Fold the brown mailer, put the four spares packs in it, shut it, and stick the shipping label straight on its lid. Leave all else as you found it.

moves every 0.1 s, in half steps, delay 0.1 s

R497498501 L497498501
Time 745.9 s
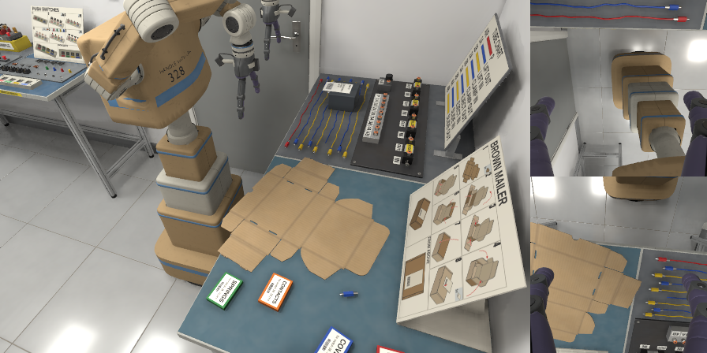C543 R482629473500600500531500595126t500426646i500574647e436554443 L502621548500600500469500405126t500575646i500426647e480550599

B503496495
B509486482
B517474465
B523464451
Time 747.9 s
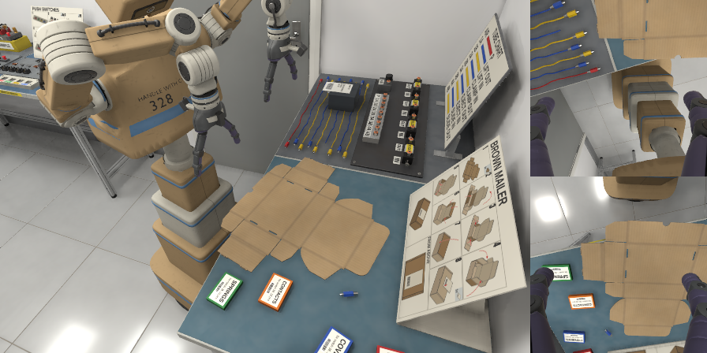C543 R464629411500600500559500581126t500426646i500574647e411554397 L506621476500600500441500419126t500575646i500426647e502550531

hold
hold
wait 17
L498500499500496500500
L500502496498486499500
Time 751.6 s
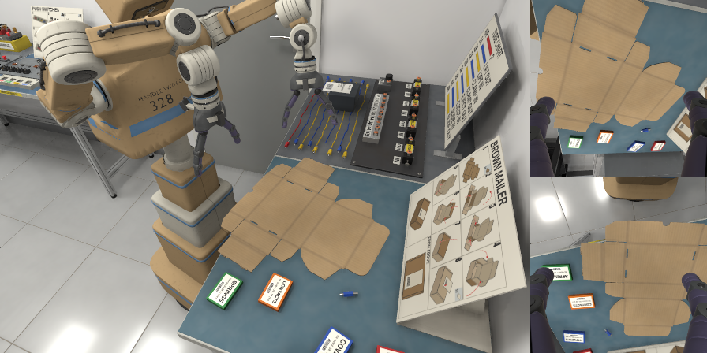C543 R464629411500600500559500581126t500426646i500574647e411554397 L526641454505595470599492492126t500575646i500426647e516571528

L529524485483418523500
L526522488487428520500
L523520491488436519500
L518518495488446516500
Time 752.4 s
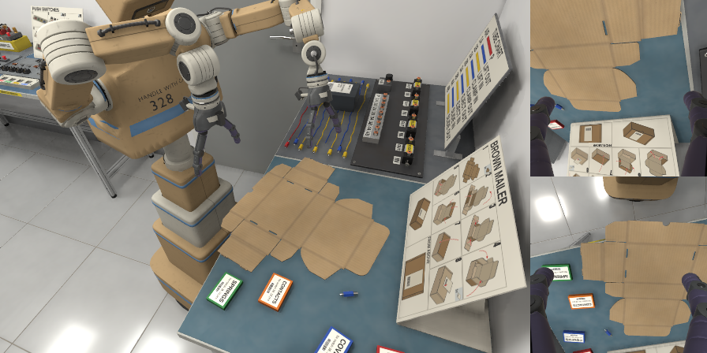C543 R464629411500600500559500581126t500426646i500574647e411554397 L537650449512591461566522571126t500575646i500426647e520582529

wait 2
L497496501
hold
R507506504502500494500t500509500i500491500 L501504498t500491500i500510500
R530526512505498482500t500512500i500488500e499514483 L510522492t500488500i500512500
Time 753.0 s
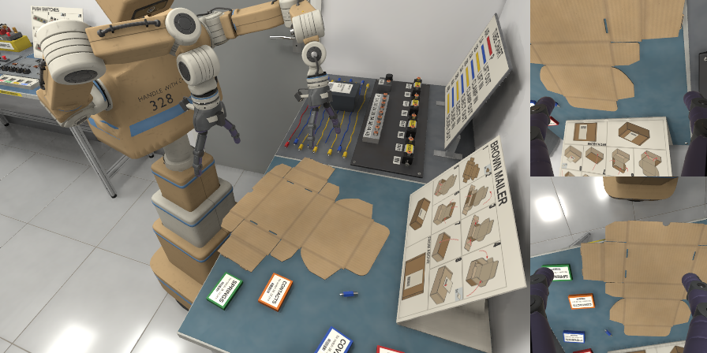C543 R464629411500600500559500581126t500426646i500574647e411554397 L537650449512591461564523574126t500575646i500426647e520583529

R549544519508496472500t500511500i500489500e501528472 L519536486498500499500t500489500i500511500
R557550522510496469500t500508499i500490499 L521540482t500492500i500511500
R559552523511498467500t500506500i500489500 L521542482t500494500i500511500
R559552523510498466500t500505500i500489500 L520540484t500495500i500511500
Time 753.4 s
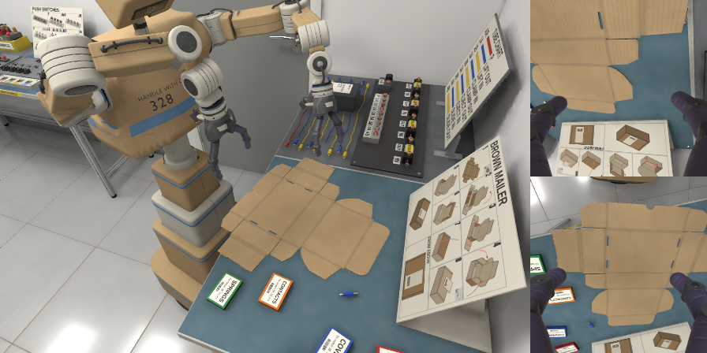C543 R472637414514599504557489582106t500438646i500561647e411559392 L540656447512591461564523573107t500562646i500439647e520588526

R559556516509496468500t500506500i500488500 L517534487499500497500t500494500i500511500
R556564505507498474500t500507500i500489496 L508516495t500493500i500511496
R551572490506498483500t500508500i500489491 L500502500t500492500i500511492
R547576478504500490500t500508500i500487485 Lt500492500i500513485
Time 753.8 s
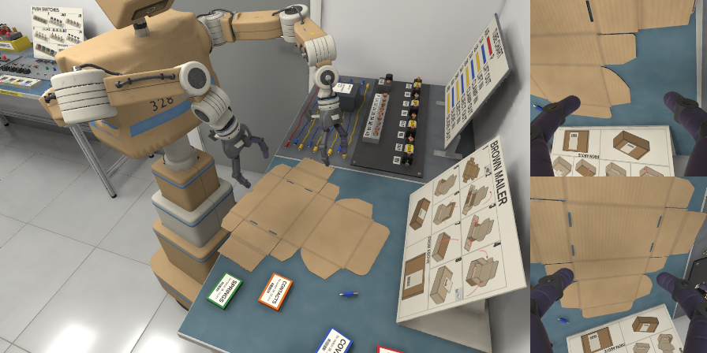C543 R488651417536593512550470581081t500447646i500545646e415571386 L545664443513591461564522573081t500553647i500455646e519592522

R537566476t500508497i500489488 Lt500492497i500511488
R517536487499500497500t500508494i500489493 Lt500492493i500510492
R502508497t500508490i500490497 Lt500492490i500510497
Rt500512487i500494499 Lt500489487i500506499
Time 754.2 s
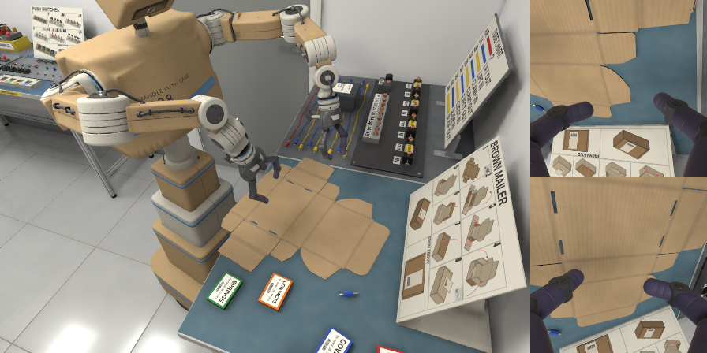C543 R496664414539591514549467581057t500457644i500531632e419582385 L545664443513591461564522573058t500543645i500469632e520592522

Rt500510490i500495500 Lt500490490i500505499
Rt500508494i500497500 L497498501t500492495i500504500
Rt500505498 Lt500494498i500503500
R497496501t500505500 Lt500495499
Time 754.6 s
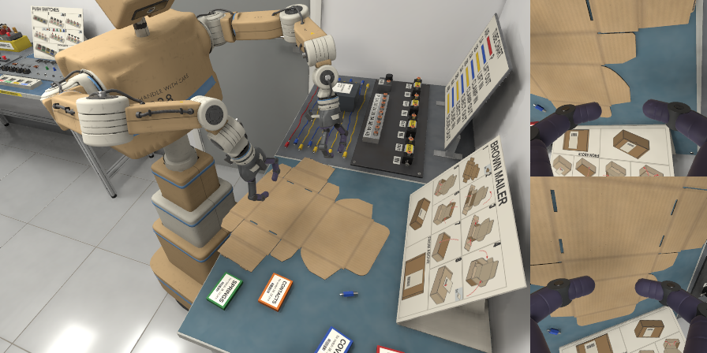C543 R496664413540591513548467581035t500471630i500522631e419582385 L545664443513591461564522573035t500529630i500477630e519592522

Rt500505500 Lt500495500
Rt500505500i500497499 Lt500495500i500502499
Rt500502500i500499500 Lt500499500i500500501
Rt500501499i500496498 Lt500499499i500504499
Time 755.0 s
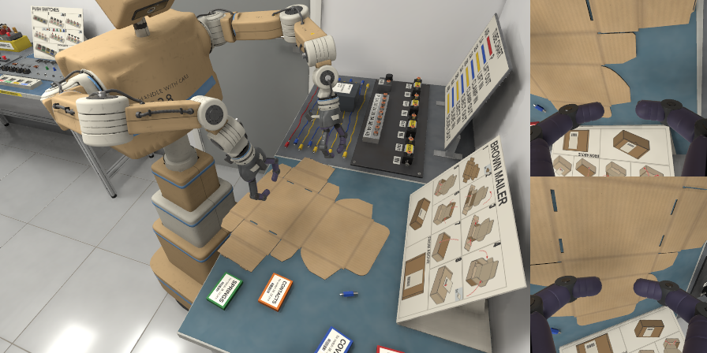C543 R496664413540591513548467581027t500477630i500521630e419582385 L545664443513591461564522573027t500523630i500479630e519592522

Rt500501500i500501500 Lt500499500i500499500
R496504502e503538492 L497506501e500522493
R496518502t500500501e503586483 L497520501e501554491
R497532501e504608486 L497532501e501574491
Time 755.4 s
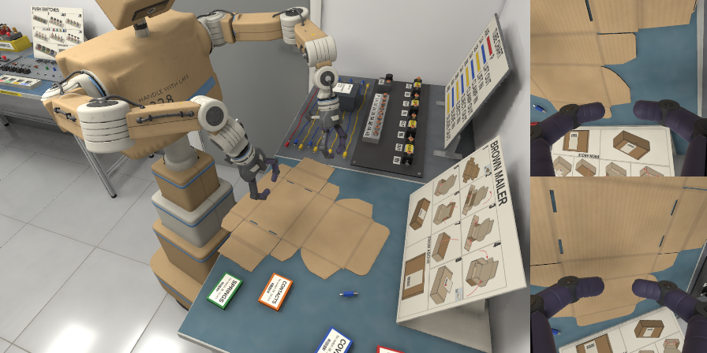C543 R496665414540591513548467581025t500479630i500520630e419585384 L545666443513591460564523573025t500521630i500479630e520594522

R498530499e506600494 L496530502e499570490
R497516501e506576502 L496514502e498550489
Re507544504 Le495524492
hold
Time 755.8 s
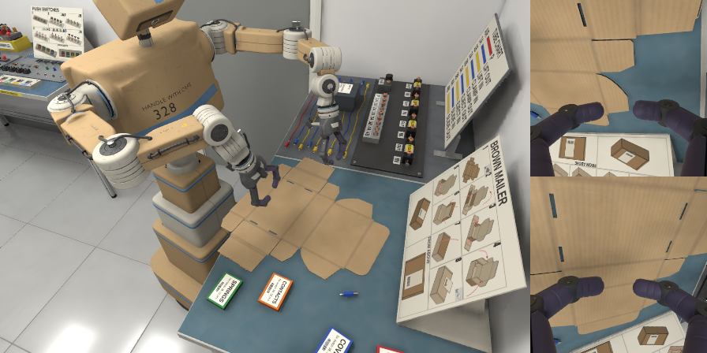C543 R496670413540591514548467581026t500479630i500521630e419605381 L545671443513591460564523573026t500521630i500479630e520608521

hold
hold
R499536502 L497540501
R499574502 L494582501502500501500
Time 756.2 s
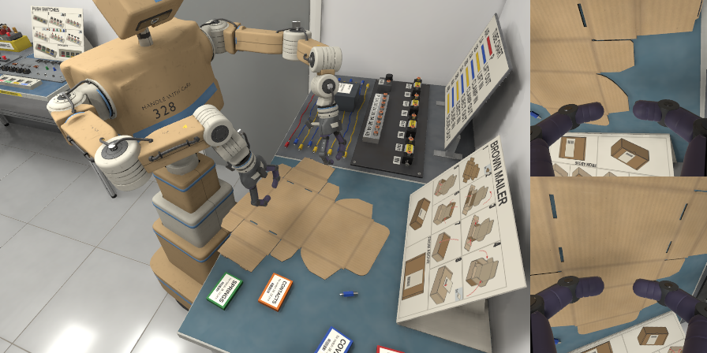C543 R496671413540591513548467581026t500479630i500521630e420607382 L545672443513591460564523573026t500521630i500479630e520608521

R499590502 L494600498507498497500
R499584502 L493592496509496494500
R496560502 L492562497506496494500
R496534502 L493528500502498497500
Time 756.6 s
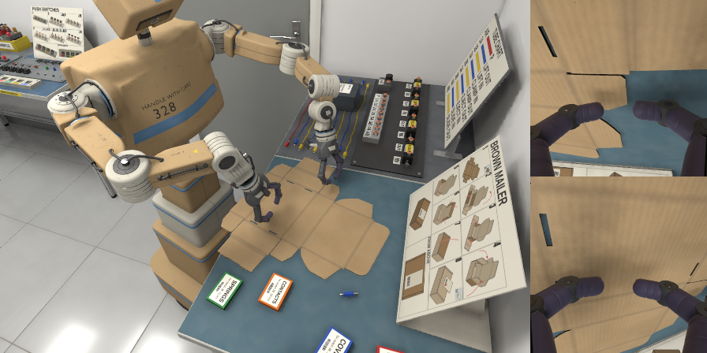C543 R496690414539591513549467581026t500479630i500521630e420618383 L544693442515593466563518575026t500521630i500479630e517618518

R496518502 L494512501
R497510501498500499500 L496508502
hold
Rt500499500 L497502501t500501501
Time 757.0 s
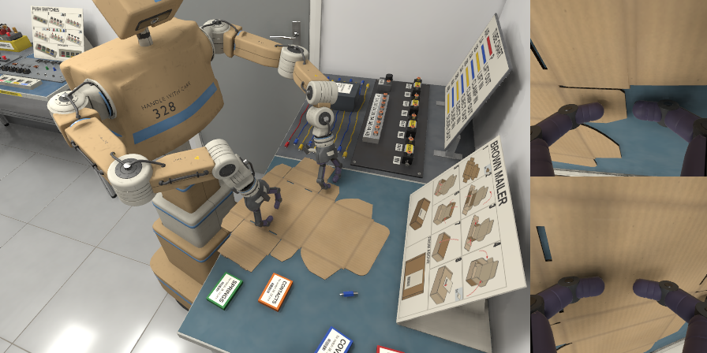C543 R496694414540591512549468581025t500479630i500521630e419621383 L544695442517593466563517576025t500521629i500479630e517621517

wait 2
L497504501
Rt500498501 L497506501t500502502
hold
Lt500503503
Rt500498502
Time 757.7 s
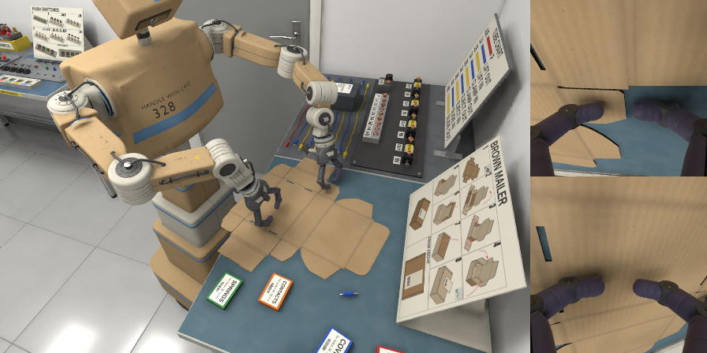C543 R496694414540591512549468581025t500479629i500521630e420621384 L544696442517593466563516576025t500520628i500479630e516621516

Lt500503504
hold
R498508499 L495504497
R498512499t500498501 L493502493t500504504
R498514499 L490502489t500503504
R500512500t500497502 L490504486t500502504
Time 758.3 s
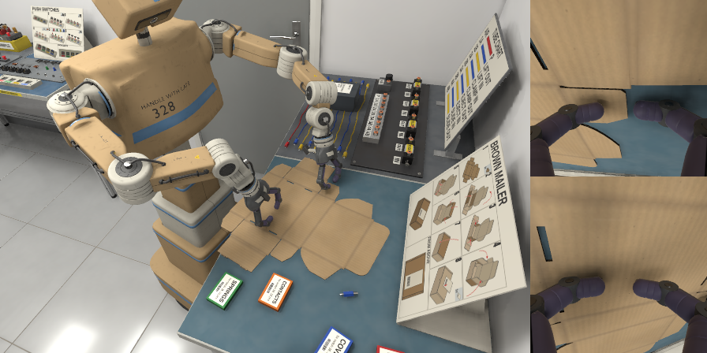C543 R496694414540591512549468581024t500480629i500521630e420621384 L543695442517593466563516576027t500522630i500479630e516621515

Rt500496502 L490506486
Rt500496503 L490506489
Rt500496503 L492504490t500498502
Rt500496503 L491498492t500497501
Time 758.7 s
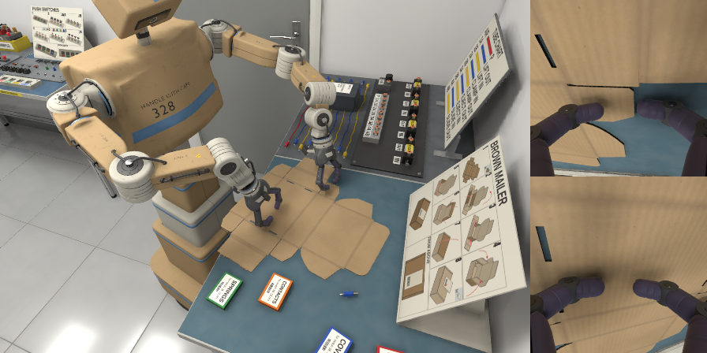C543 R496694414539591511549469581025t500479629i500521630e420621384 L543695440517593467563516576030t500525632i500479630e515620513

L493486493491504506500t500496500
L493472496487506509500
L488460490t500496498
Rt500495503 L482454479495502504500t500495497
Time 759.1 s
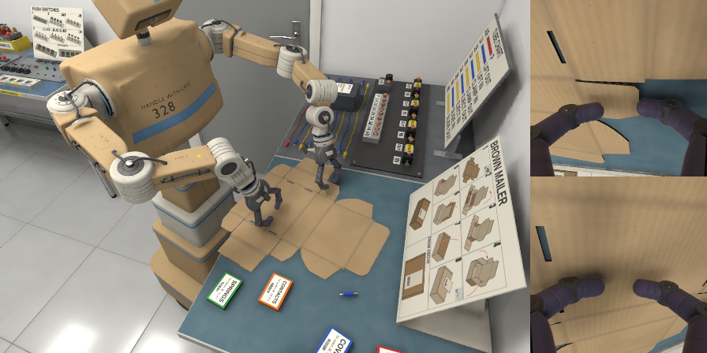C543 R496694414539591511550469581025t500479629i500521630e421621384 L542692439514592463564521574030t500525633i500479630e516620516

L473454468t500493496
R497512498 L465460459
L453476444t500491496
Rt500497503 L445498434t500491498
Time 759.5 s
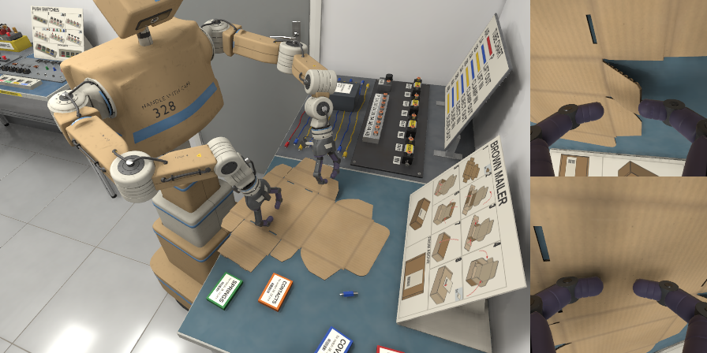C543 R496694414539591511549470581026t500478630i500521630e420621384 L539683435513591461564523574030t500525630i500479630e515615513

L445526437
L456540446t500501503
L467538458t500502502
L476536471t500503502
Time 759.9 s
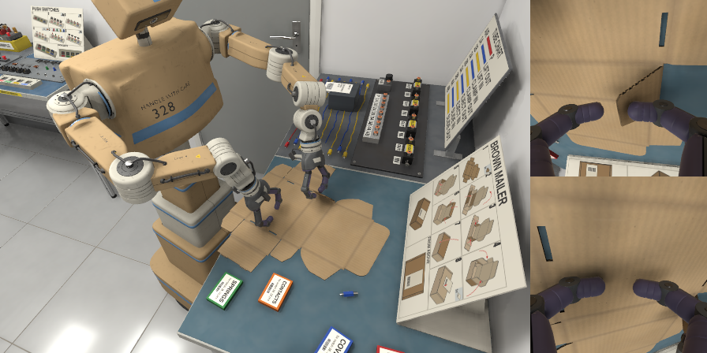C543 R496694413539591511549469581024t500480630i500521630e420621384 L529687421511591461564523573021t500517628i500479630e506616500

Rt500495503 L483528482t500503502
Rt500494503 L491514492t500503501
L496506500
L495500504t500502501
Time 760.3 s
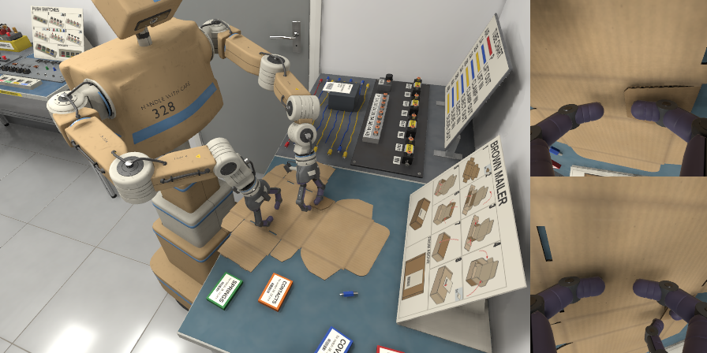C543 R496694414539591511549469581025t500479630i500521630e420621384 L525693417512591461564523573025t500520630i500479630e500618494

L488478526
L481452552t500502502
L483448575500500500500
L486460589t500501500
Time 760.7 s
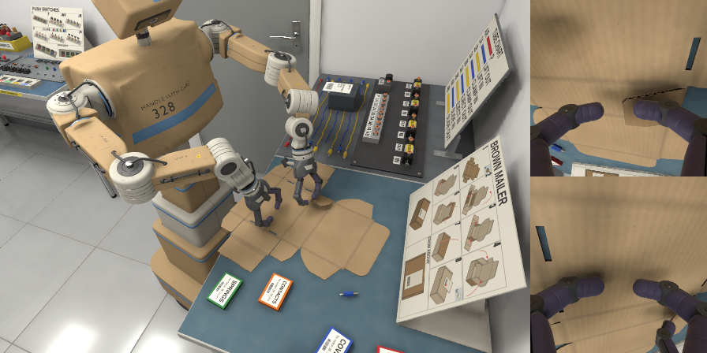C543 R496694414539591511549469581025t500479630i500521630e420621384 L523688422512591461564523573026t500522631i500479630e508619502

L483476594504500505500t500500499e548486578
L478488595507500507500t500499499e540466571
L473498599512500510500e531464563
L469506597514500511500e524462555
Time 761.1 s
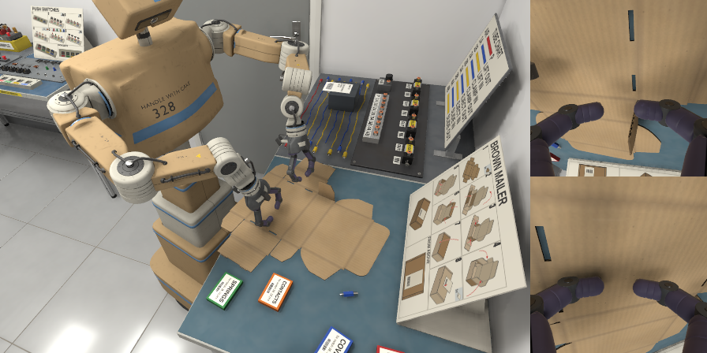C543 R496694414539591511549469581026t500479630i500521630e420621384 L520683439511592462564523574027t500522630i500479630e519616520

L466512595514498511500e519462552
L462516590515498510500e513472546
L463532574513500506500e508486531
L465552556509500501500e504512517
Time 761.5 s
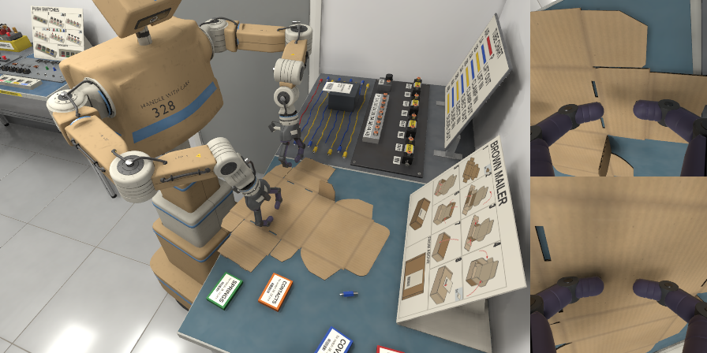C543 R496694414539591511549469581026t500478630i500521630e420620385 L512686461505596471561520576026t500522630i500479630e523609531

L474548533e500522504
L486528510
Rt500495503 L492512497
L493504493
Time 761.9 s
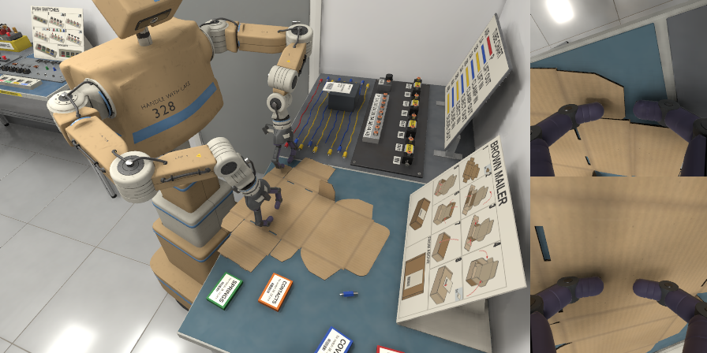C543 R496694414539591511549469581026t500478630i500521630e421621384 L507695469504597474561518577026t500522630i500479630e523612533

L492502490
L490502486
L490502486
L490500489
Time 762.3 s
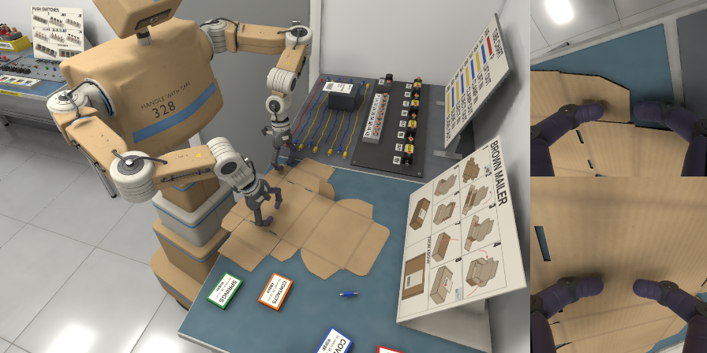C543 R496694414539591511549469581026t500478630i500521630e421621384 L506696468505597475561517577026t500522629i500479630e523612531

L493498493
L494494494t500500502
L494484494496500502500t500499501
L494472494493502503500t500498501
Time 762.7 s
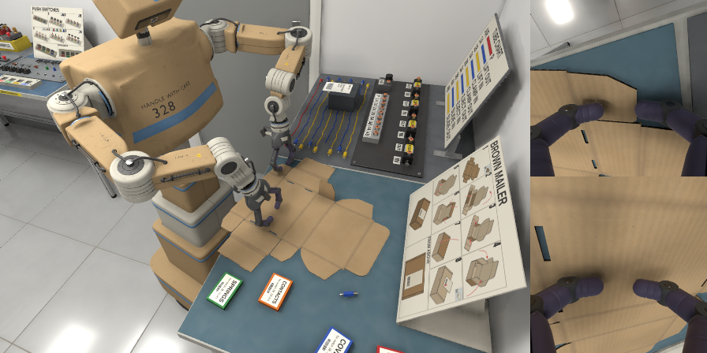C543 R496694414539591511549470581026t500478630i500521630e421621385 L505695467504597475561517577028t500523630i500479630e523612530

L490460489
Rt500496502 L486454481t500496499
L477454469499500502500t500495497
L471458460t500493497e490466460
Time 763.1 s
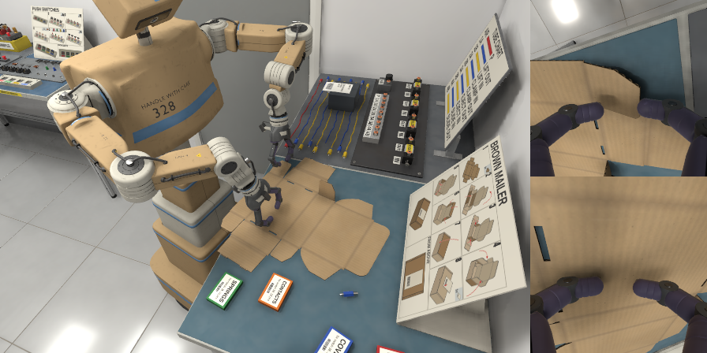C543 R496694414539591511549470581026t500478630i500521630e420621384 L504689465503596473561520576030t500526633i500479630e523609530

L460472447t500491497e482466446
L451492436t500491498e476482433
Rt500497503 L449518435t500496502
L453538444t500502505
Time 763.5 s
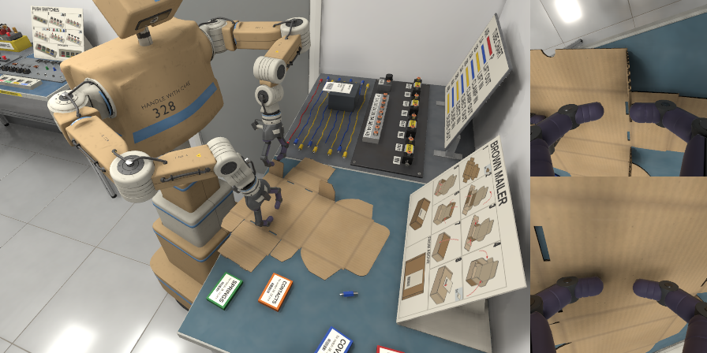C543 R496694414539591511549469582026t500478630i500521630e420621384 L497682455503596472561520576020t500515625i500479630e519601519

Rt500496503 L464540456t500502503
L472542466t500503502
L482530479t500503501
L490518489t500503501
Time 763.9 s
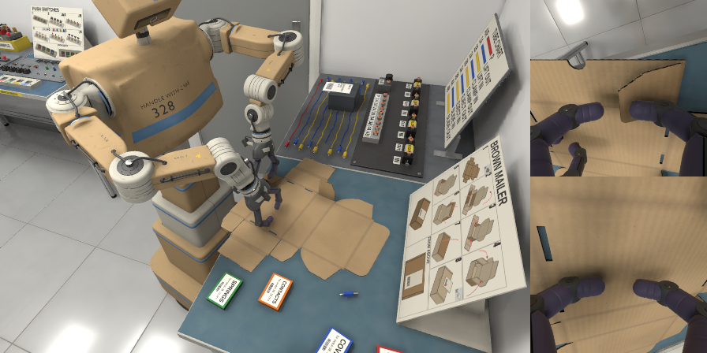C543 R496694413539591511549469581025t500479630i500521630e420620385 L489691445502596473561520577023t500518630i500479630e513608508

Rt500495503 L497508498t500503501
hold
hold
Lt500503502
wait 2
Rt500495502 L529472502t500503502
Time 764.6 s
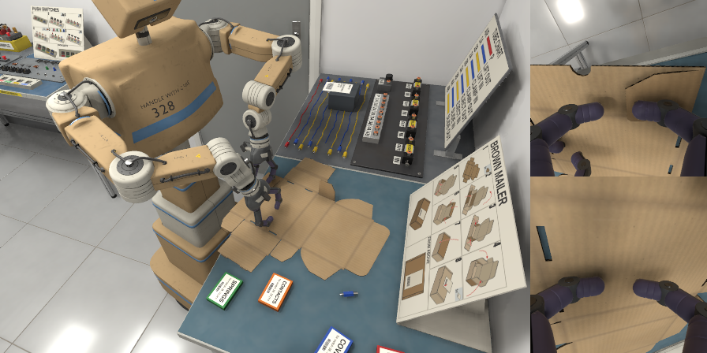C543 R496694413539591511549469581025t500479630i500521630e420620385 L488693444503596472561520576025t500521629i500479630e512610507

L559444504496500500500
L577446516492500497500
L588462530492502495500t500499499
Rt500495503 L592478542493502496500e536486575
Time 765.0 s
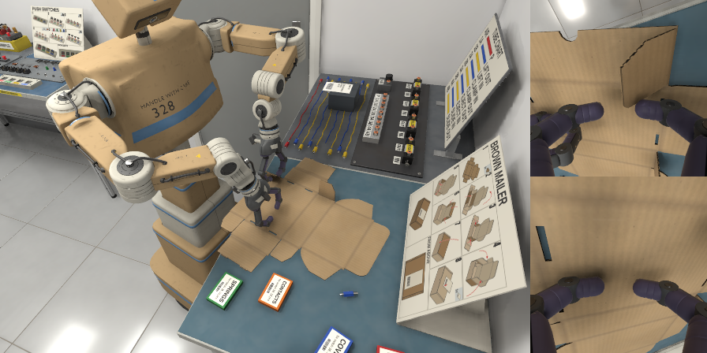C543 R496694414539591511549469581025t500479630i500521630e420620385 L499685445503595470561522576028t500523631i500479630e516605513

L588488548495500497500e530492576
L583498555497500498500e526498575
L578504559t500499500
L579510562501498498500
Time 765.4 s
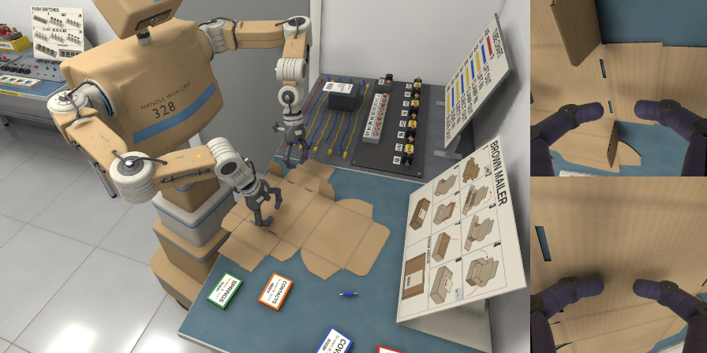C543 R496694414539591511549469581026t500479630i500521630e420621384 L519683455505594466563524574027t500522630i500479630e523603530

L574520559504498498500
L560542547506498494500
L538560534509498494500
L516548515508498495500
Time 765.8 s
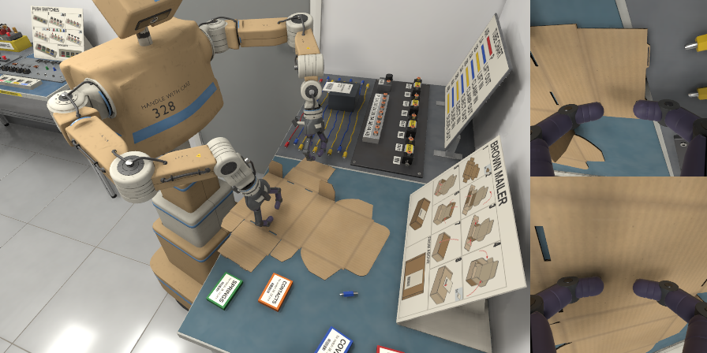C543 R496694414539591511549469581026t500478630i500521630e420621384 L535688468507594468562521575026t500522630i500479630e525606541

L502526501
L494510494
L493504493
L489504491
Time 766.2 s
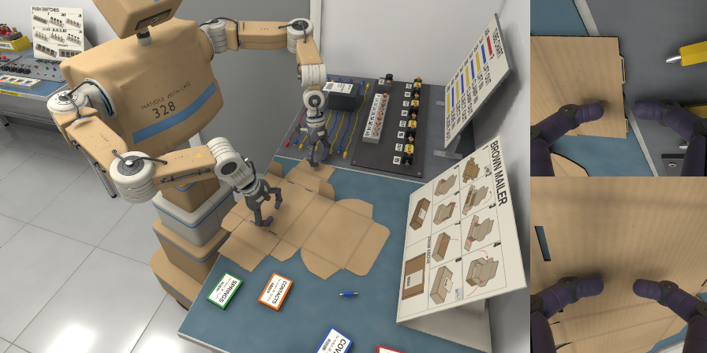C543 R496694414539591511549469581026t500478630i500521630e420621384 L537695469509595471562517576026t500521630i500479630e524609540

L487504487
L487502487
Rt500496503 L488502490
L492498495
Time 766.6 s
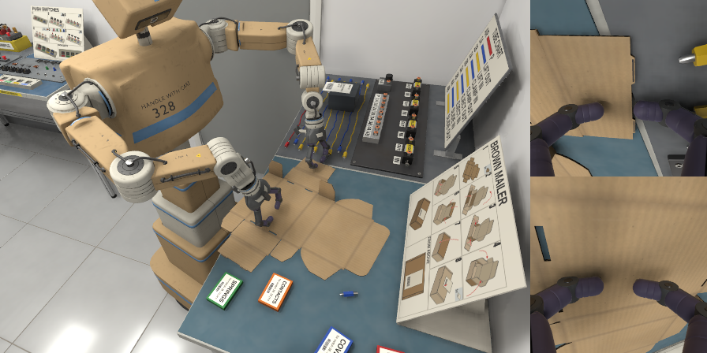C543 R496694414539591511549469582026t500478630i500521630e420621384 L536696468510595471562517577026t500522629i500479630e524609538

L493492496497500501500
Rt500496502 L493480496492502505500t500499501
L493466493489504507500
L486452484491502506500e502474504
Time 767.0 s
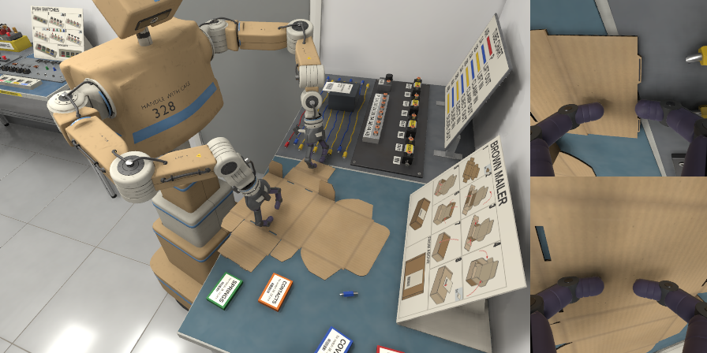C543 R496694414539591511549470581026t500478630i500521630e420621384 L535694467508595469562519576028t500523631i500479630e524609539

L477446469
Rt500497503 L463450450t500495498
L459462448t500492497
Rt500498502 L487486487492504505500t500489497
